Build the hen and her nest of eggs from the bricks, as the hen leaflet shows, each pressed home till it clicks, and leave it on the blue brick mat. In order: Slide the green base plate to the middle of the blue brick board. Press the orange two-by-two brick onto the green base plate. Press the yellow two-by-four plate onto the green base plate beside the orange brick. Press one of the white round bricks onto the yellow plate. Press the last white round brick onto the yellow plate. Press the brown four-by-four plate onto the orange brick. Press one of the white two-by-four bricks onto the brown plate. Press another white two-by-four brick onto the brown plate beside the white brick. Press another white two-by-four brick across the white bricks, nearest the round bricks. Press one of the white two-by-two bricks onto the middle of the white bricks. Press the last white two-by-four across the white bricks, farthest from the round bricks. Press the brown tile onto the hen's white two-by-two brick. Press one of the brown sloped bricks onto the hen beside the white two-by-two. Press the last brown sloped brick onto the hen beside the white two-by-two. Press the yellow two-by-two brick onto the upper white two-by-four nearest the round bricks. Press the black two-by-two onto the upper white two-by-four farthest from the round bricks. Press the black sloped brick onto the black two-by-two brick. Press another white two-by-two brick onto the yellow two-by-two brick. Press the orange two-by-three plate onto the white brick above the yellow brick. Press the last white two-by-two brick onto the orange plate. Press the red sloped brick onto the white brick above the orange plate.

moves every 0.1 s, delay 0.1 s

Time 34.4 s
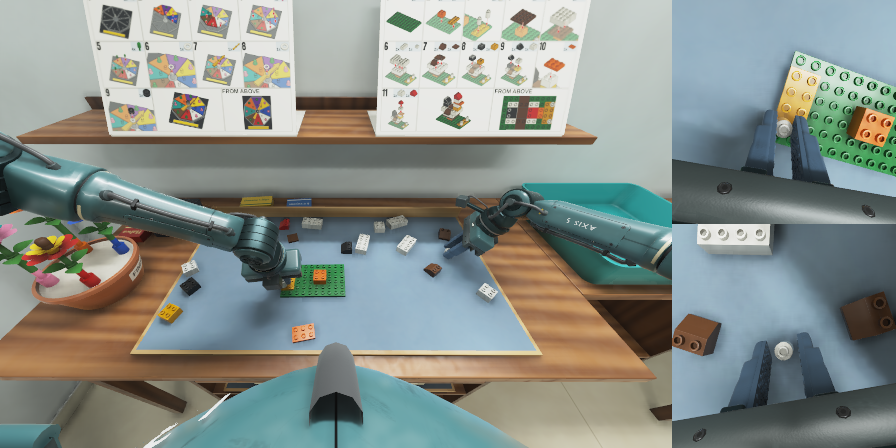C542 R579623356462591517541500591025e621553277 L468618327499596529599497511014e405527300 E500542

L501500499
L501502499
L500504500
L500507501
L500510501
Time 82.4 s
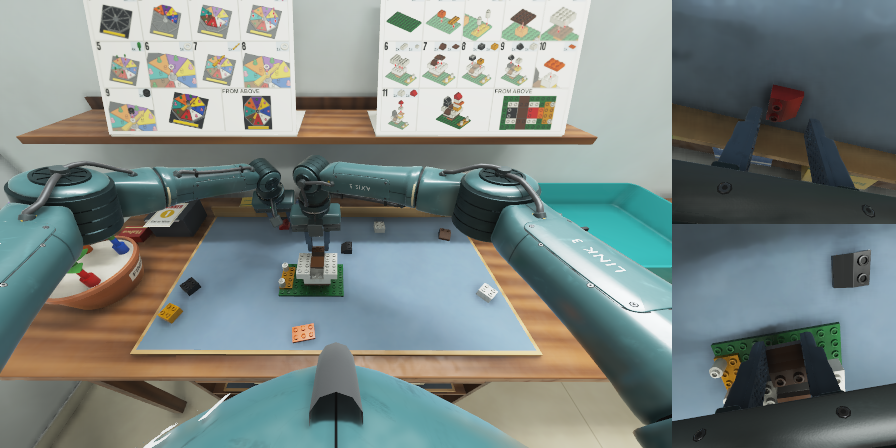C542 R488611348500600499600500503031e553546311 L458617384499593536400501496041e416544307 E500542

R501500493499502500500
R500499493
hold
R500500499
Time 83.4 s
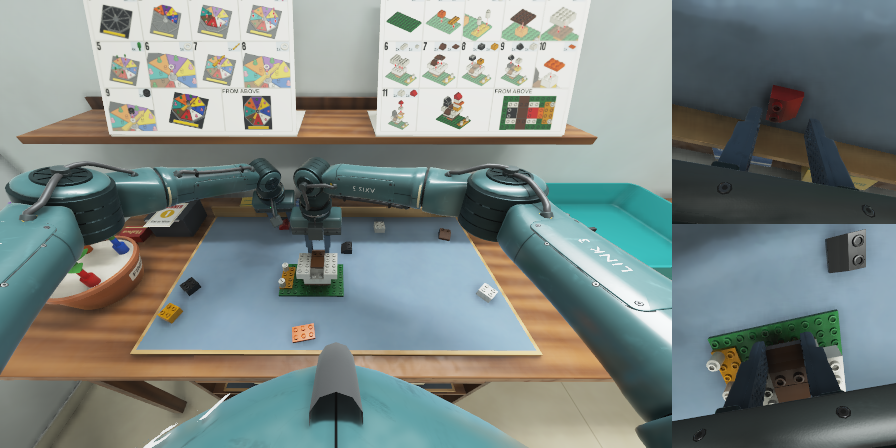C542 R489611345499600499600501500031e555546311 L458618384499594535400501496041e417544307 E500542

R500504500 L500514500494500500500
R500505500501501500500 L500514500495500500500
R500506500502500500500 L500510500496500500500
R500508500 L500505499
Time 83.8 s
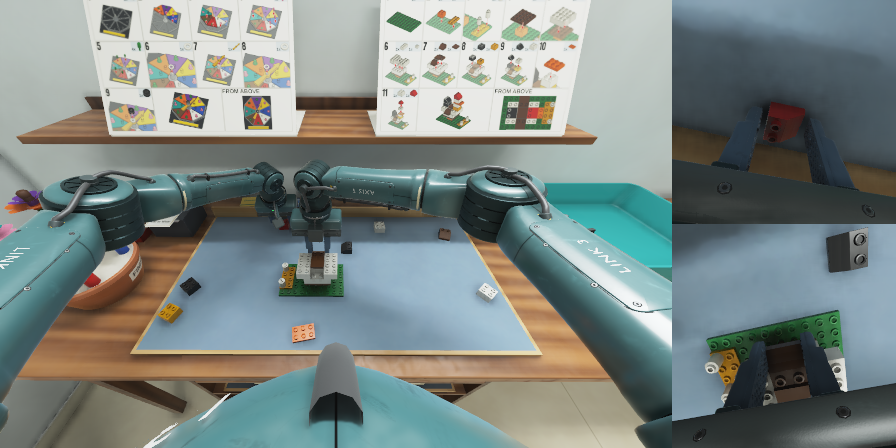C542 R489612344499600499600501499031e555547311 L458623384499596528400500496041e421548308 E500542

R500507500501500500500
R500507499
R500507499
hold
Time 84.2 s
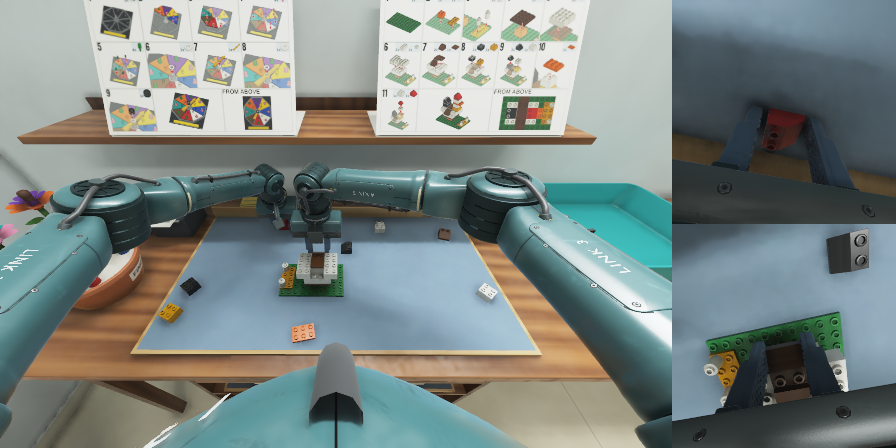C542 R488613345499600501600501500031e556547312 L458625384499597526400500496041e422549308 E500542

hold
R500503500 L499501502500501500500
R500500500500500500510 L499501502500501500460
hold
hold
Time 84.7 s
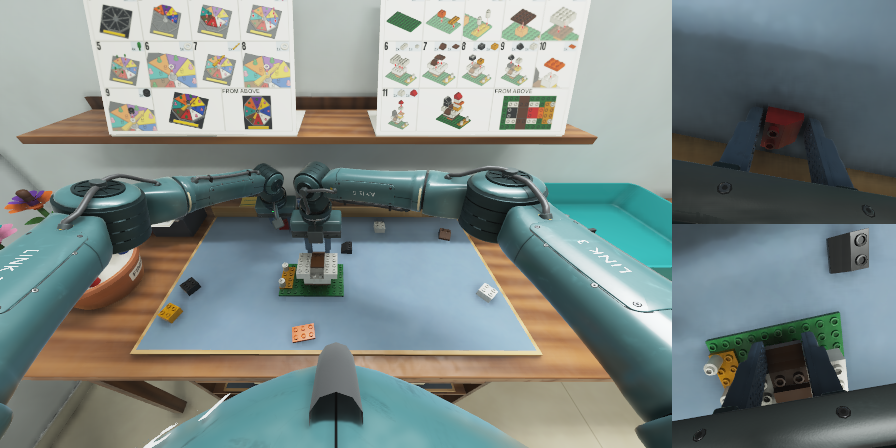C542 R489612344499600500600501500037e556547311 L458625384500597526400500497035e422549308 E500542

R500499500
R500498500 L500499500
R500490500 L500492500503500500500
R502481501501501500500 L500484499507501500500
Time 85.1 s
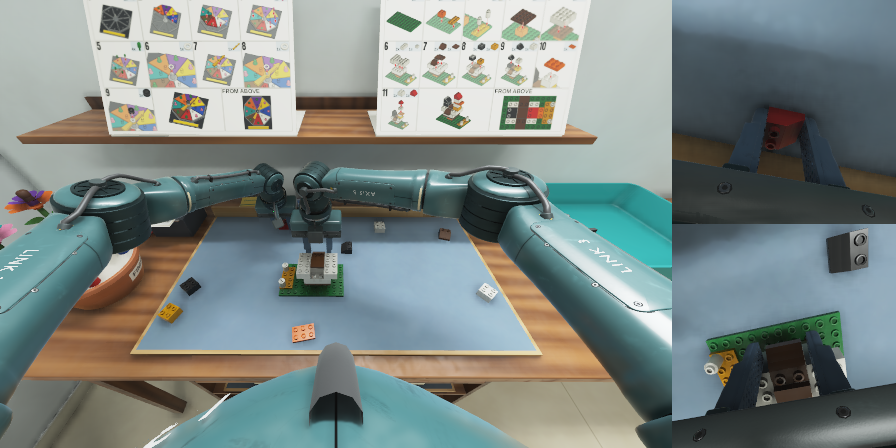C542 R489612344499600501600501500041e556547311 L458625384499597526400500497031e422549308 E500542

R511472503 L497484494506507500500
R523471506501502500500 L494490488504512500500
R535483510503503500500 L493496484501516500500
R545499512503504499500 L492502482498518500500e479497491
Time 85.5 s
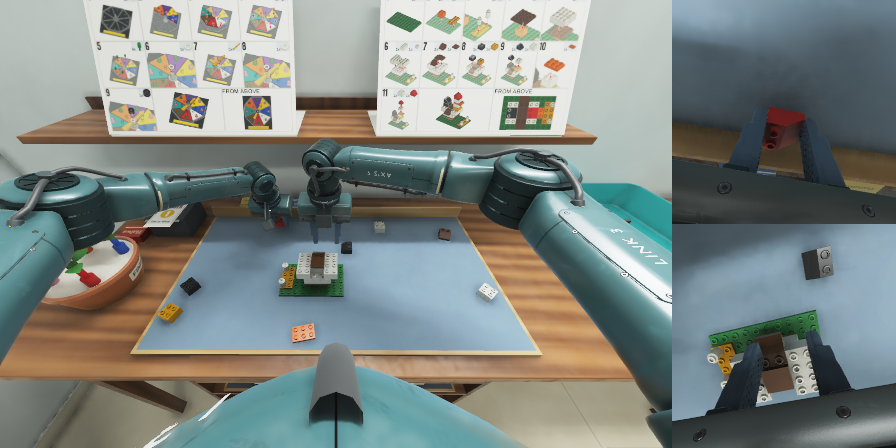C542 R494601346499600502600501498041e561541312 L457619382502594534400500507031e413545305 E500542

R549508513503504499500e538500495 L492504482497518500500e482496491
R548509514503504500500e537500493 L492504482497517501500e483498490
R548509513504504500500e536500490 L492504481498517501500
R548510513503504499500 L492505482498518501500
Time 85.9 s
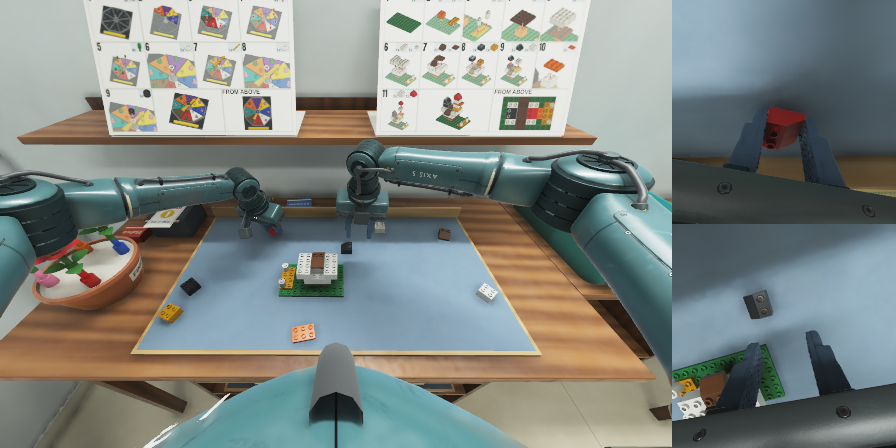C542 R514603352500600508600501492041e578540309 L453620374511595529406500533031e404544301 E500542

R548509514503504499500 L492504483497518501500
R548509513504504499500 L493504483497517501500
R549509513504504499500 L493504484498515502500
R548508513504505499500 L494504486499513502500
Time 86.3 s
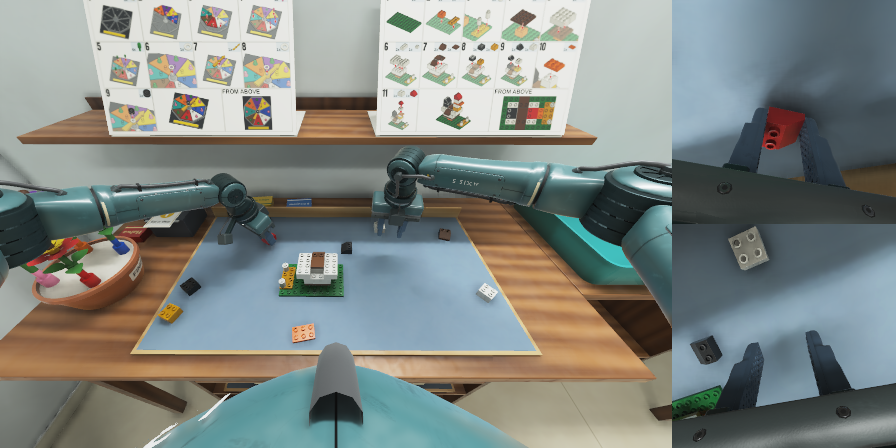C542 R535607358502599513599500485041e592542303 L450622366516596523418500557031e398545297 E500542

R548509514503505499500 L496506492499508501500
R548509514503504499500 L498508497499503500500
R549509514504504499500 L499507499
R548508513504504499500 L500504500
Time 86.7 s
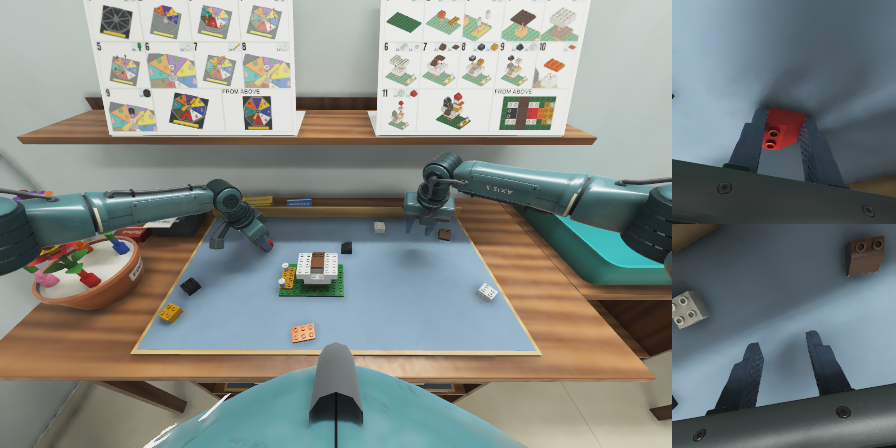C542 R557611364504598518598500479041e602543297 L448624362518597519426500568031e395546295 E500542

R548508513503504499500
R546509513503504499500
R534509510503503499500
R520508506502502499500
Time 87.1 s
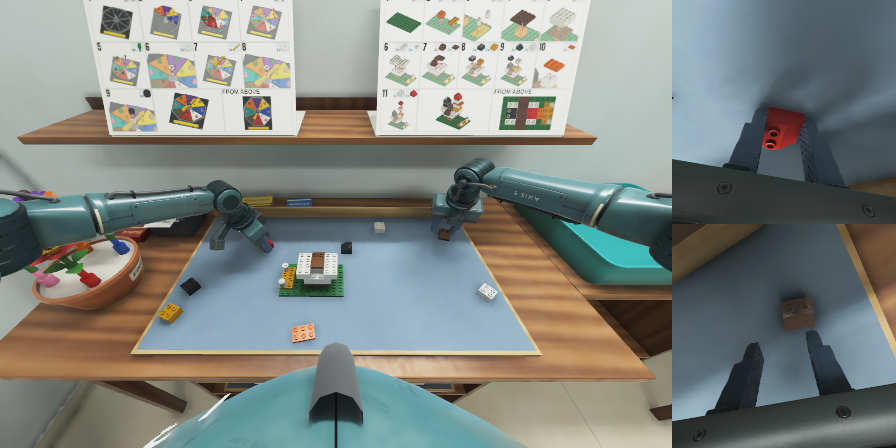C542 R578615370506597523596500473041e609546292 L448625362518597519426500568031e395547295 E500542

R509506502
hold
R500500500
hold
R499501500
R498507500500501500500
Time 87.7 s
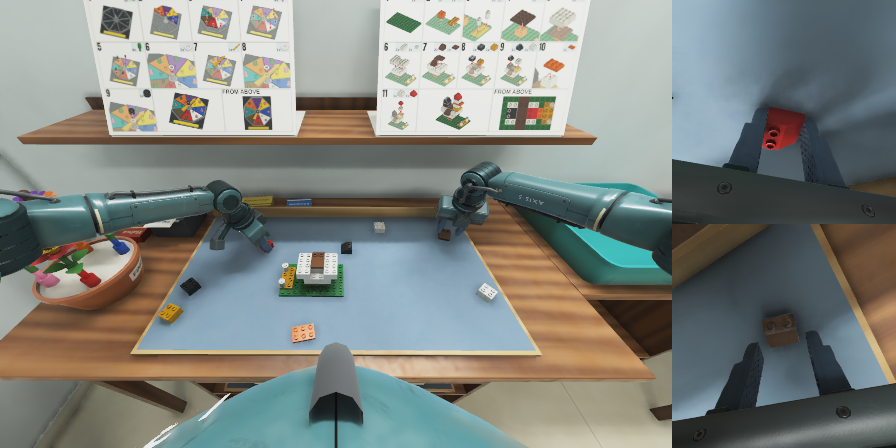C542 R583617371508597524596500471041e610547291 L448625362518596519426500568031e395547295 E500542

R498514499e498502501
R499517499
R499515500
R499510500
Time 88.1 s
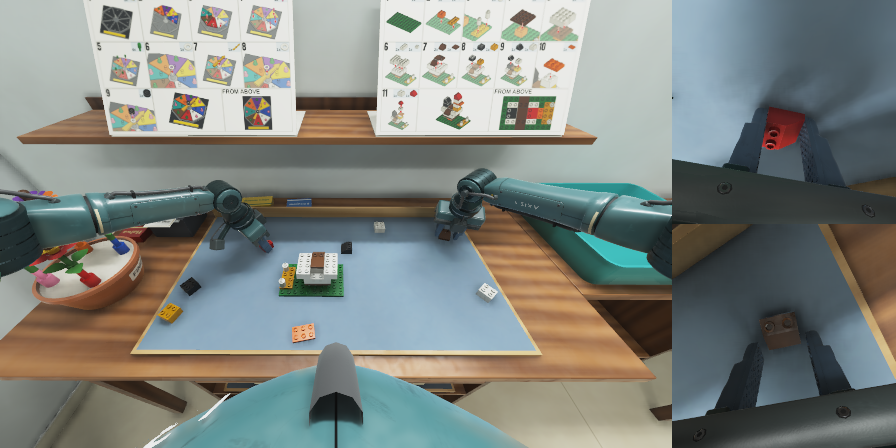C542 R583621371508597524595500470041e609548292 L448625362518596519426500568031e395546295 E500542

hold
hold
R500500500500500500460 L500501500500500501511
hold
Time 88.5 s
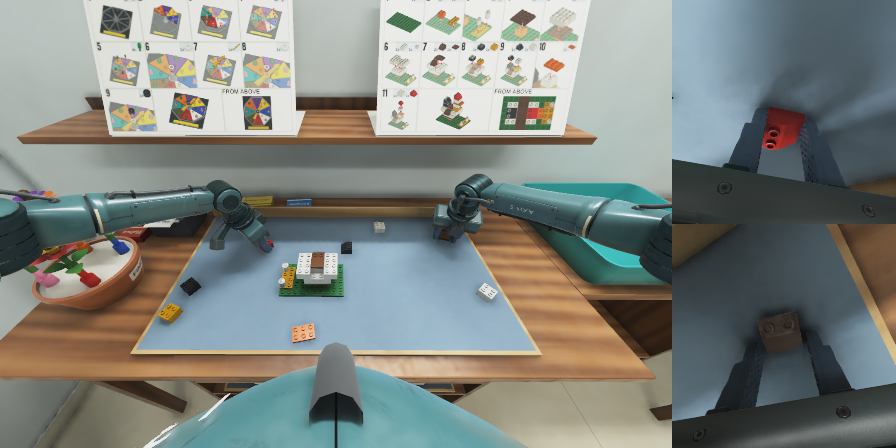C542 R583625371508597524595500470041e608549292 L448625362518596519426500568031e395546295 E500542

L501501499500500500500
hold
R500498500 L500500499
R496493498 L499491499
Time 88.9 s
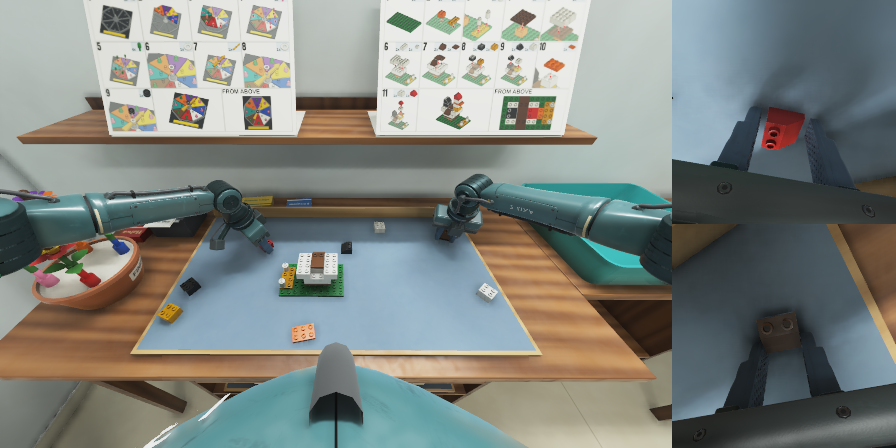C542 R583625371508597524595500470031e608549292 L448625362518597519426500568042e395546295 E500542

R489487494 L496482495499499501500
R476486487500499500500 L485481481498496502500e484485488
R464489479500498500500 L473488466496493503500e473485476
R458490476500498500500 L467494458495491503500e470490471
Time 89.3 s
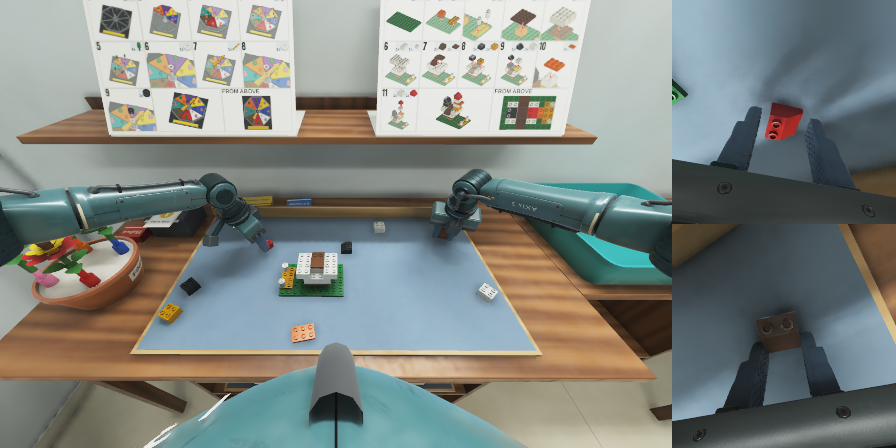C542 R577620368508597524596500471031e609547291 L445619358515597518425500566042e391542292 E500542

R457490476500498500500 L466498456495491503500
R457491475499498500500 L465499456495491504500
R457490476499498501500 L465499456494491504500
R458490476500498501500 L466499456494491503500
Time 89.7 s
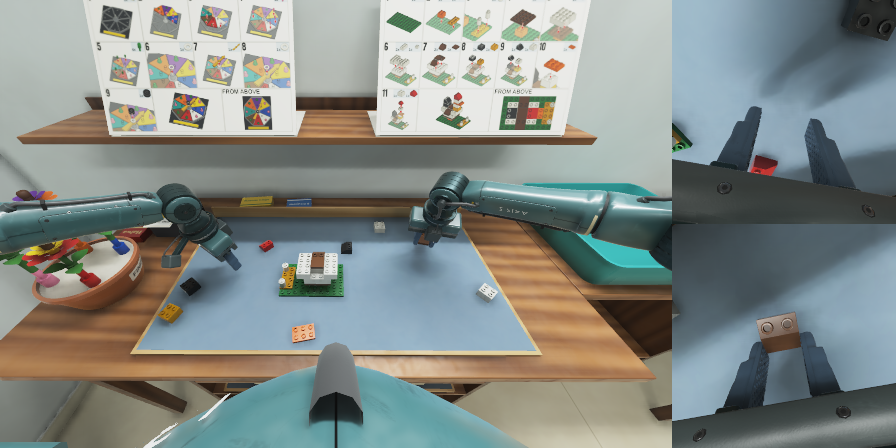C542 R559616357507597525596500474031e608545293 L430618339508599513416500555042e379540277 E500542

R458490476500498500500e485494512 L466500457494491503500
R457490476499498500500 L465500456494490503500
R457490475499498500500 L467500458494491503500
R458490475500498500500 L475502468495494502500
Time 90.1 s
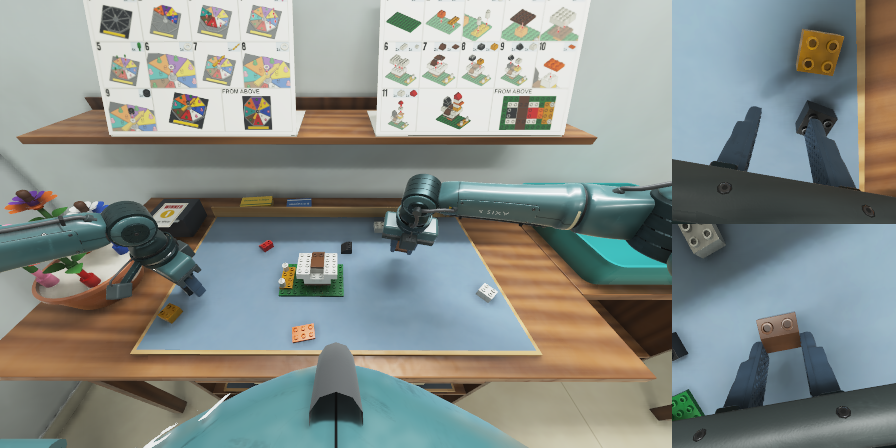C542 R542612347506597525597500476031e601543298 L417617322503600506410500544042e370540259 E500542

R458490476500498500500 L484505480496496501500
R457490476499498501500 L492504490
R457490476499498501500e470496514
R457490476500498500500e467493514 L500500500
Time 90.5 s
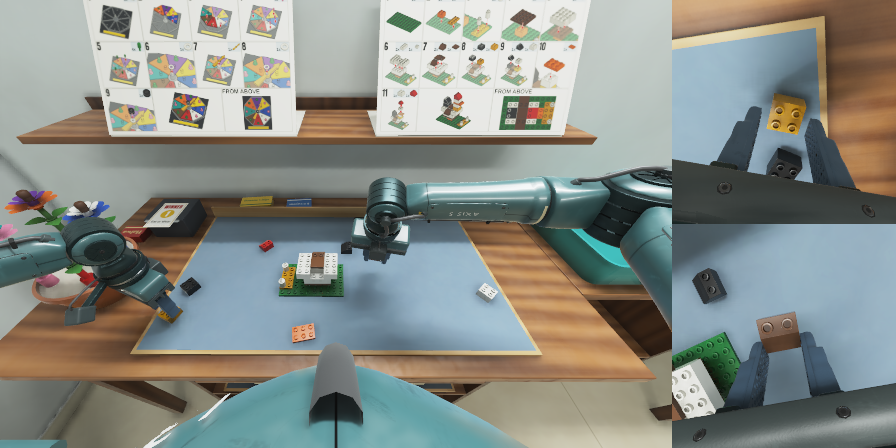C542 R521606335505597524598500479031e591542304 L407618309500600500407500536042e367541249 E500542

R457490476500498500500
R458490476500498500500
R458491476500498501500
R461502477499498500500
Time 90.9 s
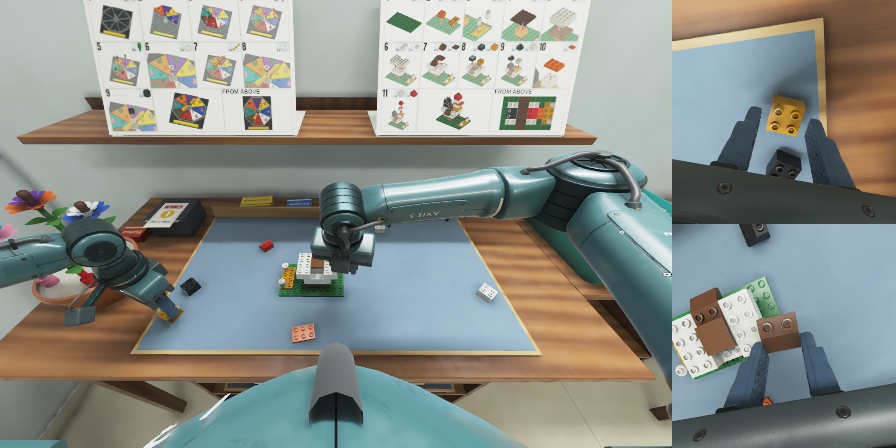C542 R505603325505597524598500482031e574540310 L407618309500600500407500536042e367541249 E500542

R466512480499498500500
R480518489
R493519496
R500513500
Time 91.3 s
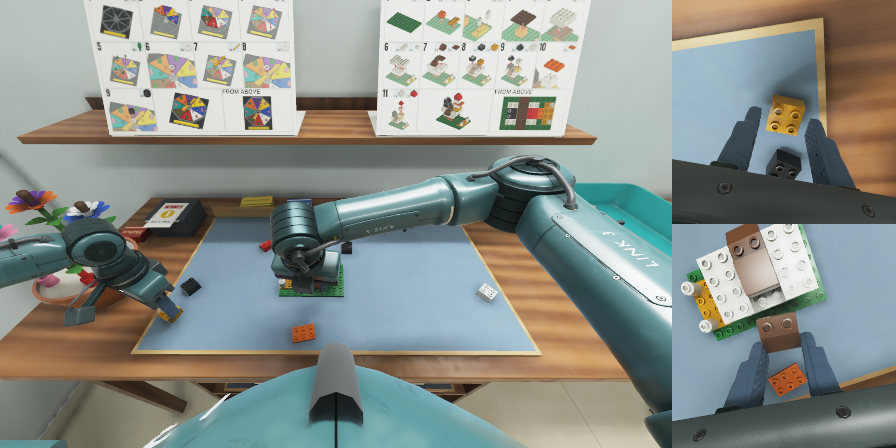C542 R488606316504597524599500485031e560543312 L407618309500600500407500536042e367541250 E500542

R500506500
hold
hold
hold
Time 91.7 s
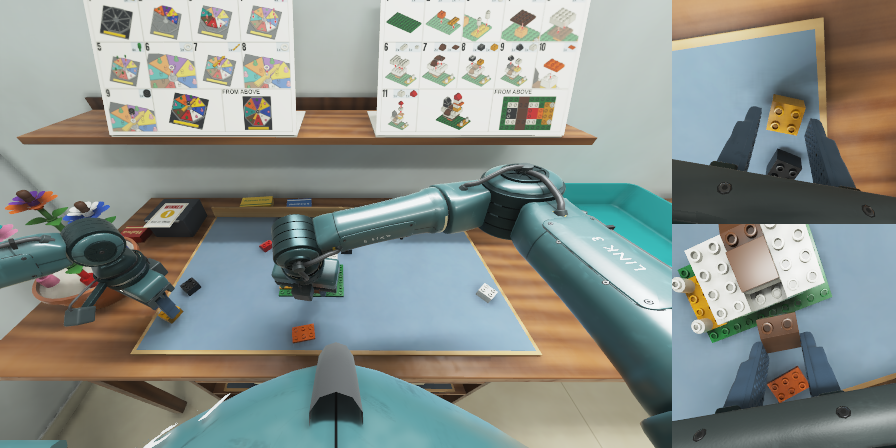C542 R488609316504597524599500485031e560545311 L407618309500600500407500536042e367541250 E500542

R501501503501499500500
R501502505501498500500
R499502506
R498501506500498500500
R499500504500493500500
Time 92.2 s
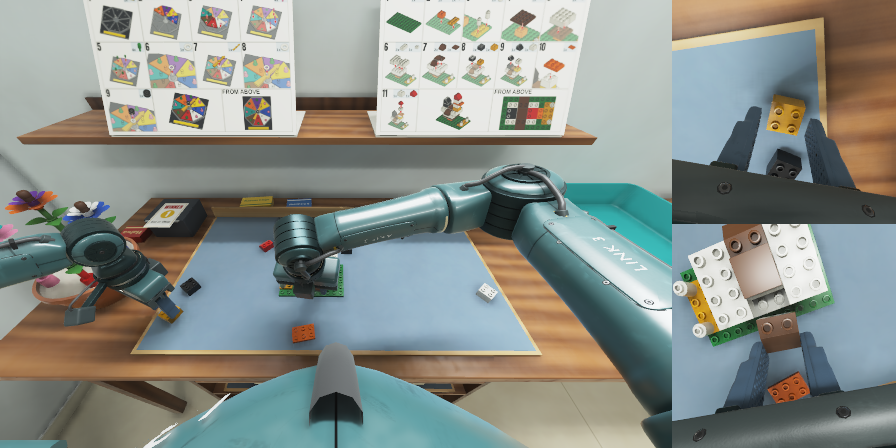C542 R488610318503597525599500487031e560545311 L407618309500600500407500536042e367541250 E500542

R501500503500489500500
R502500504500491500500
R502500506500495500500
R501500507
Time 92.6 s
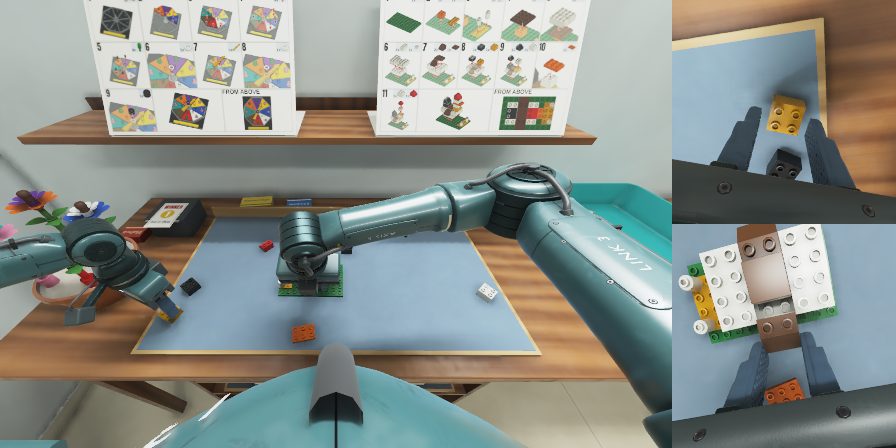C542 R488610319500597525600500498031e562545311 L407618309500600500407500536042e367541250 E500542

R500500507500499500500
hold
R500499501
hold
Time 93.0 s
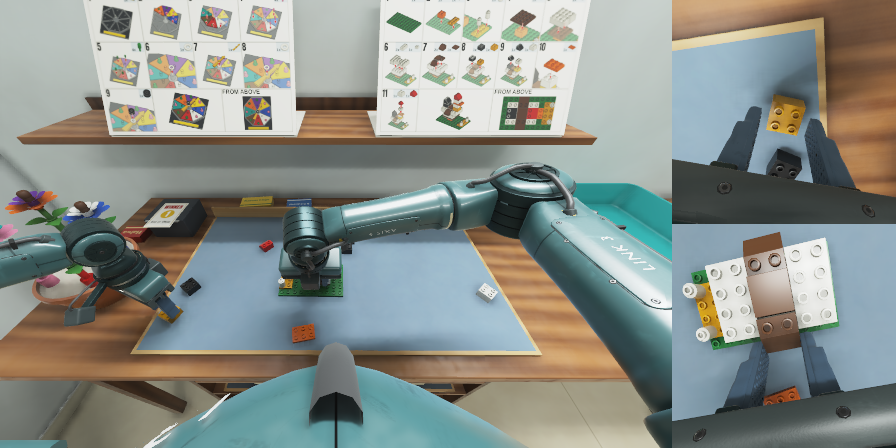C542 R488610322499597525600500501031e563545311 L407618309500600500407500536042e367541250 E500542

hold
R500500501 L500505501
R500500501500501500500 L499510502
R500502501 L499512502
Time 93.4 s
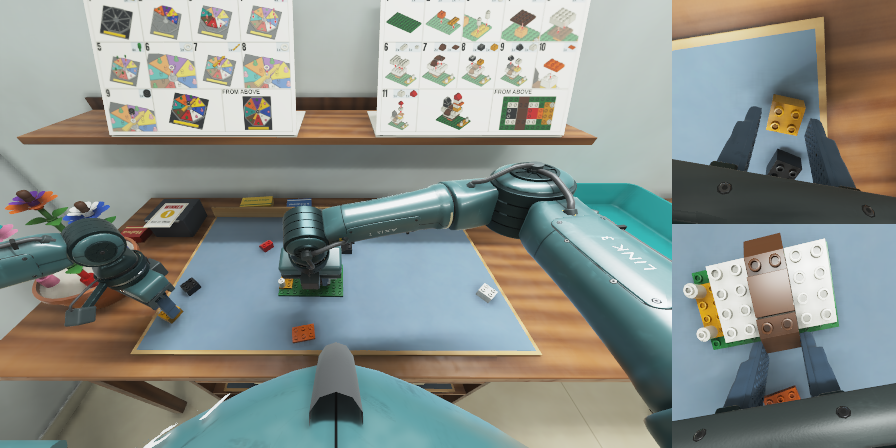C542 R488610322499597525600500501031e563545311 L407619309500600500407500536042e367541250 E500542

R500504500 L500512501
R500506500
R500507500498500500500 L500502500
R500507500498500499500
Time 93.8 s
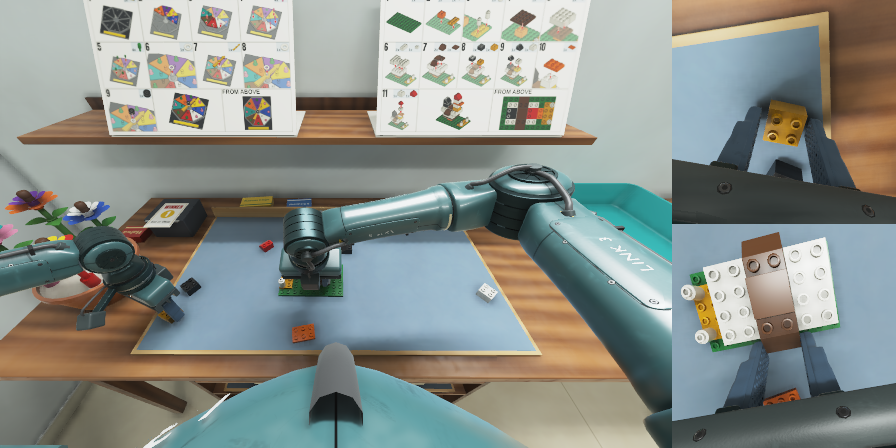C542 R488611322500597525600500500031e563545311 L407624310500600500407500536042e367542252 E500542

R500507501
R500507501
hold
hold
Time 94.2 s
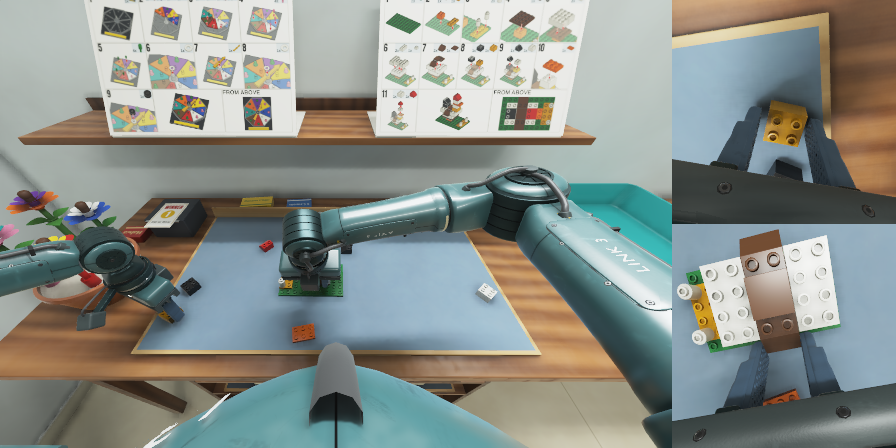C542 R488612323501597524600499500031e562546312 L407624310500600500407500536042e367542252 E500542

R500504501
R500501500500500500510 L500500501500500500460
R500500500 L500500501500500500460
L500500500500500500460
R500499500500500500500
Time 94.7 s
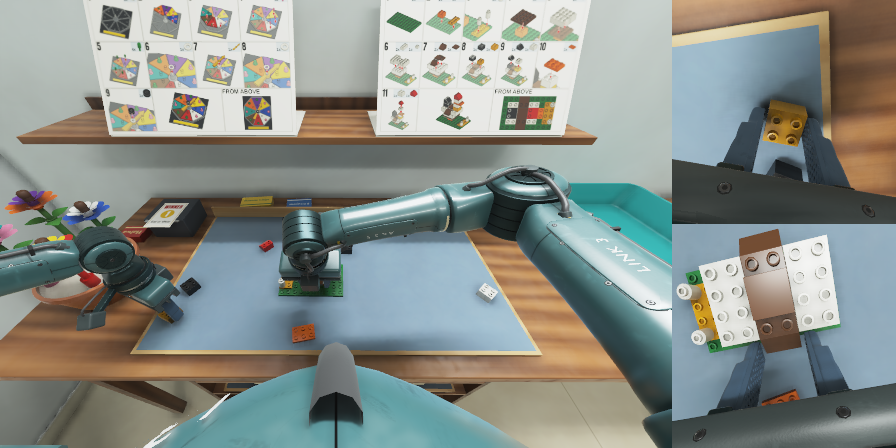C542 R488612322501597524600499500041e562546311 L407624310500600500407500536031e367542252 E500542

R500498500 L501499500
R501490500 L505493502500502500500
R504482500 L512486504500506500500
R518481500499497500500e520485499 L523485508500511500500e504494518
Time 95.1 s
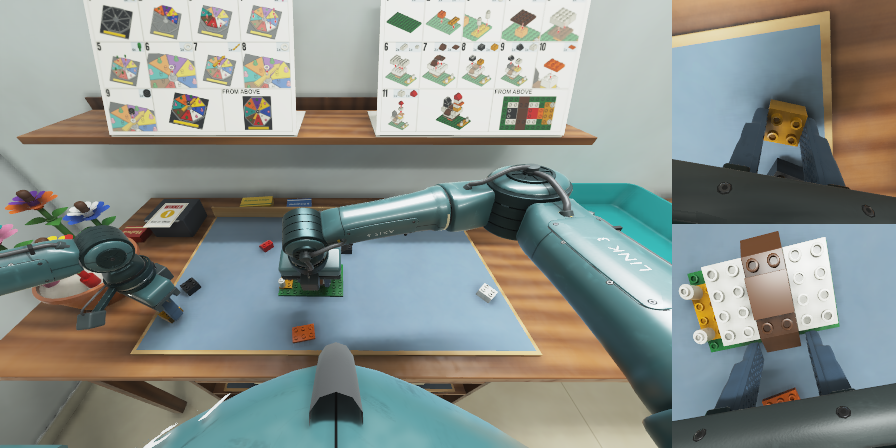C542 R489610322501597525600499500041e562545311 L408622310500600500407500537030e368542252 E500542

R534484501498493500500 L533488511500516500500e509494528
R545493500496492500500 L539489513500518500500e513495534
R549503500496491499500 L539489512500518500500e515494534
R550507500496490499500 L538489513500518500500
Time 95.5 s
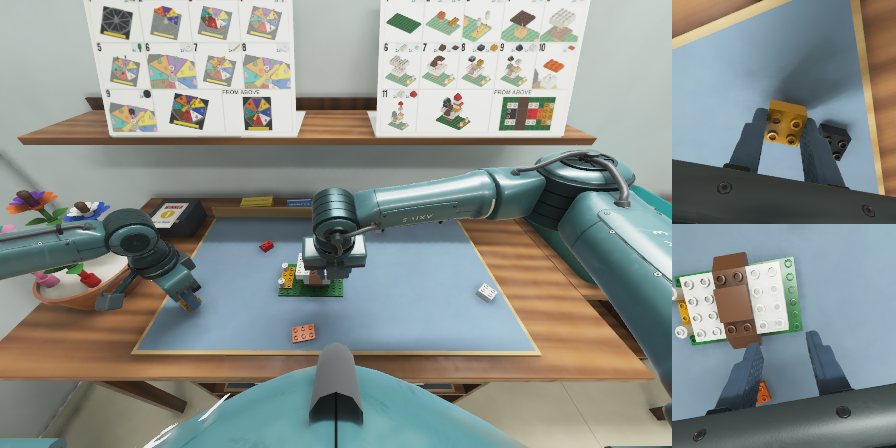C542 R501604322499598522600500508041e577540309 L421617314500600500417500556030e371539263 E500542

R550507500496491499500 L538489512499518500500
R551507500496491499500 L539489512499518500500
R551508500496491499500e542499473 L538490512500518500500
R551508500497491499500e540498470 L538490512500518500500
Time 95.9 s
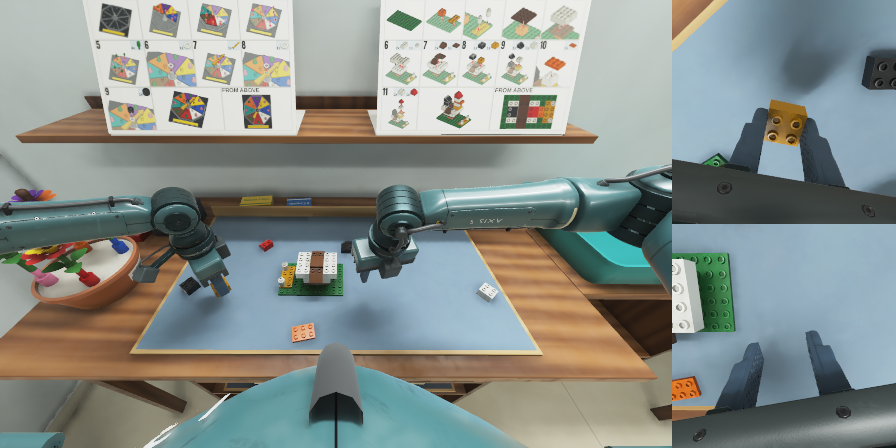C542 R524606323497599516597500523041e599540300 L438611320500600499436501577030e379536278 E500542

R550507500497490499500e537500468 L538490513500518500500
R551507500496490498500e534501467 L539489513500518500500
R551507501496491498500e529499468 L538489513500518500500
R551508501497491498500 L538489512500518499500
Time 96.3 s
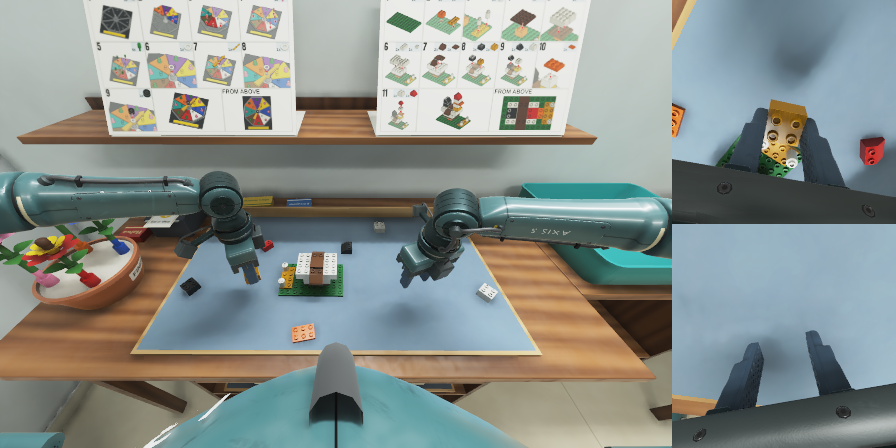C542 R544609323496599511594500535041e615541286 L452608325499600499457501590030e391534291 E500542

R552507500497490498500 L538489512500518500500
R551507500496490498500 L538489512500518500500
R551508500496491498500 L536491512500518500500
R551507500497491498500 L526499509500513500500
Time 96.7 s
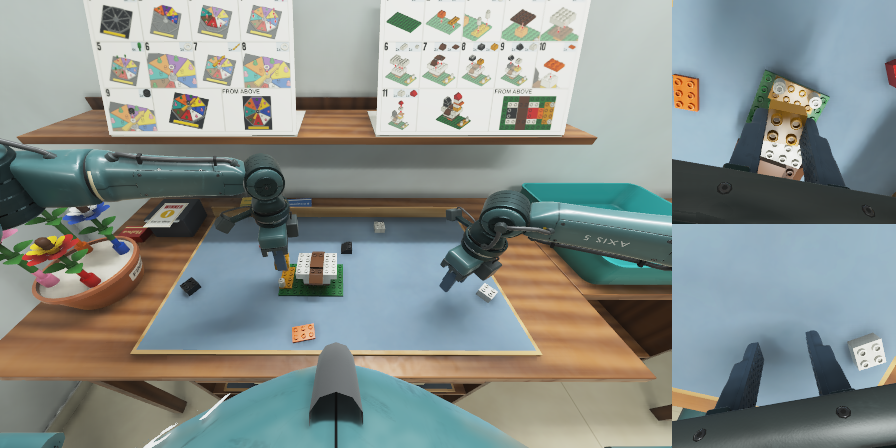C542 R569613323497600505587500550041e625541272 L471602331499600499487501599030e405532301 E500542

R549507500497491498500 L516506505501507500500e515500507
R537508501498493498500 L507506502501503500500
R523508500499495498500 L502504501
R510505500
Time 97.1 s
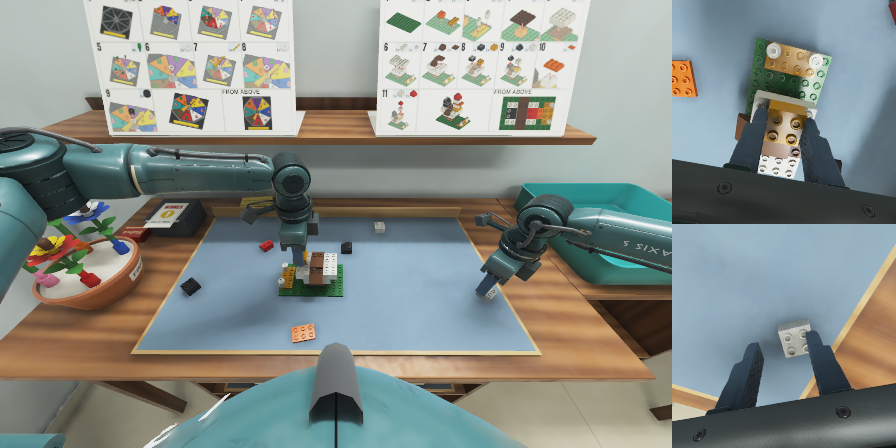C542 R589617323499600500580500560041e630542263 L480603333498600499501501600030e413532305 E500542

hold
hold
R500500500 L502501500500500499500
L504503499501500499500
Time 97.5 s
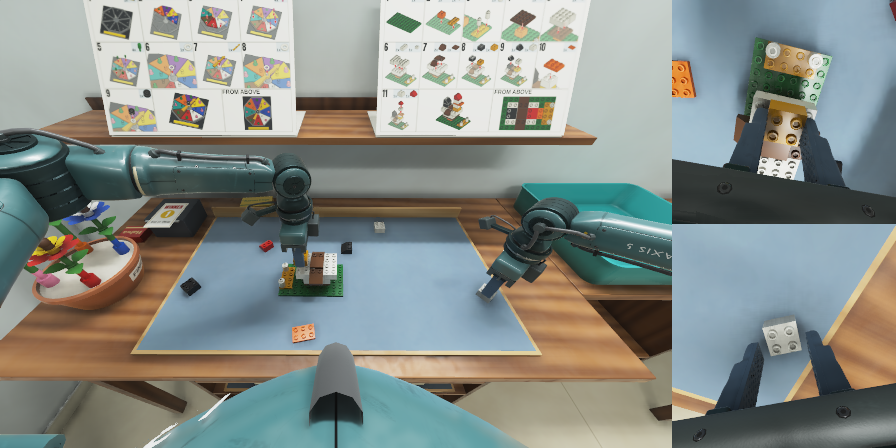C542 R592618323500600500579500562041e630542262 L480604333498600499501501600030e413533305 E500542

L503504499
L501505500
L500506500
L500508500
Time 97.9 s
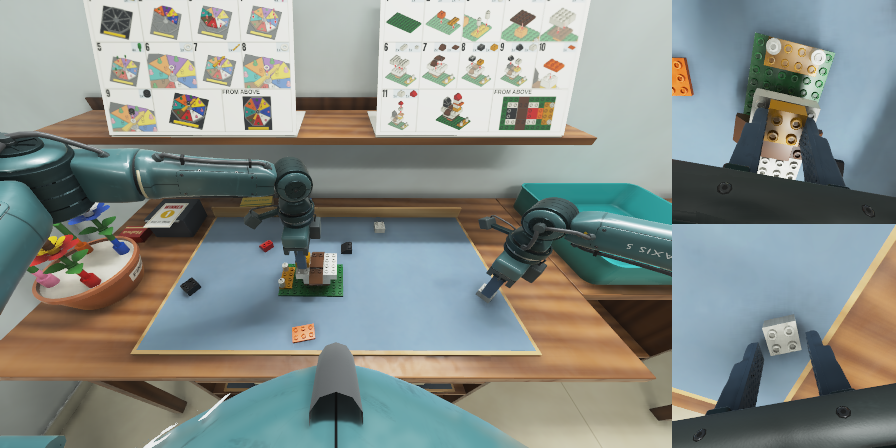C542 R592618323501600500579500562041e630542262 L481605333499600500501500600030e413534305 E500542

L500511500499500499500
L501514500499500498500
L501514500499500499500
hold
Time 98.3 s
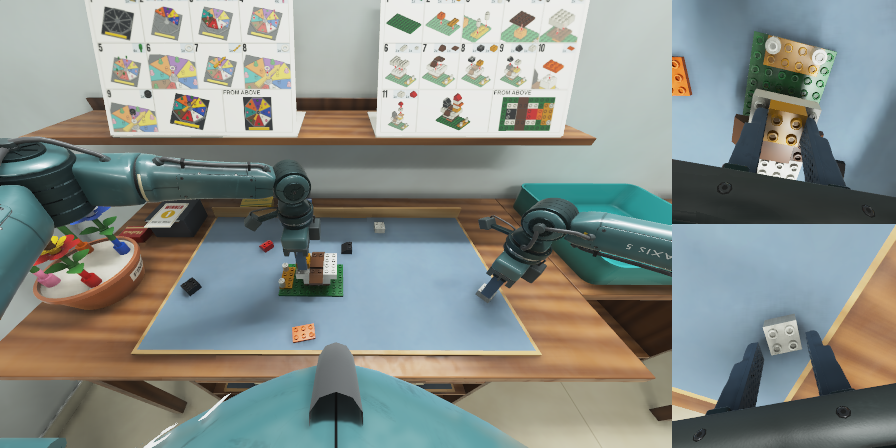C542 R592618323501600500579499562041e630542262 L481607334501600500501500600031e413535306 E500542

hold
L500505500
L499501500500500500511
L499500500
hold
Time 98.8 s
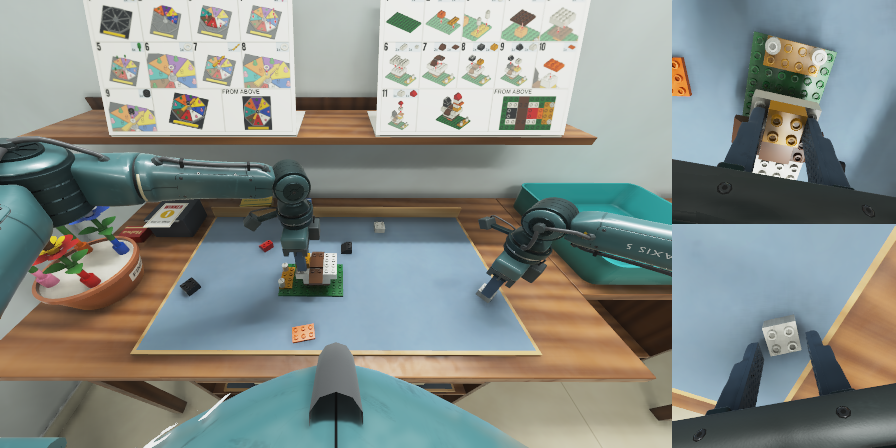C542 R592618323501600500579500562041e630542262 L481607333501600500501500600035e413535305 E500542

hold
L500498500
L499490500
L495482499500498500500
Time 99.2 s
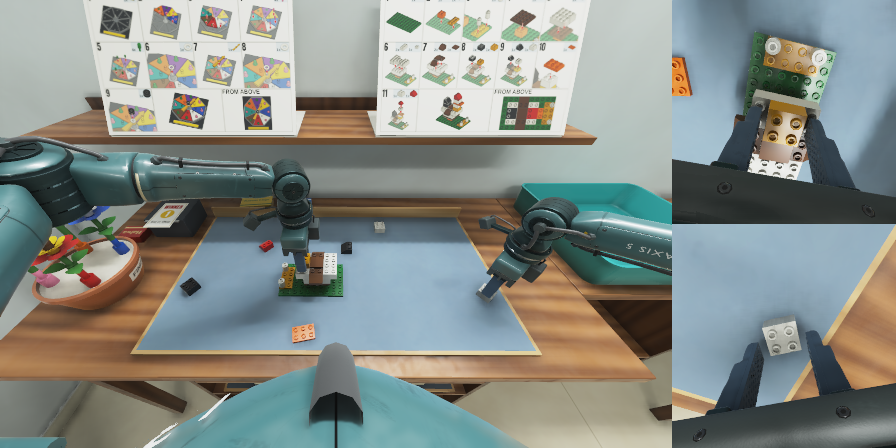C542 R592618323500600500579500562041e630542262 L481606333501600500501500600041e412535305 E500542

L481485498500492500500
L466492497500486500500e470494484
L457501496500483500500e466497480
L455507496499483500500e466501478
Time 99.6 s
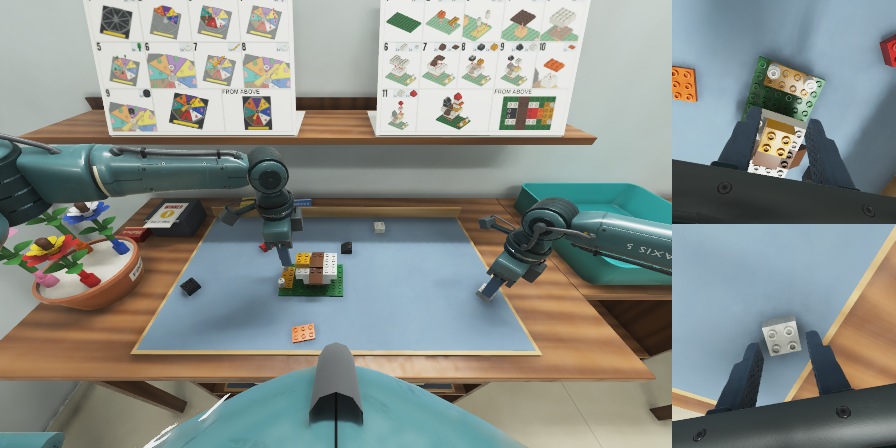C542 R592618323500600500579500562041e630542262 L472600333501600500489500599041e405532301 E500542

L455510496499483500500e468504477
L455510496500482500500e469505475
L455510496500482501500e471506474
L455510496500483501500e473505473
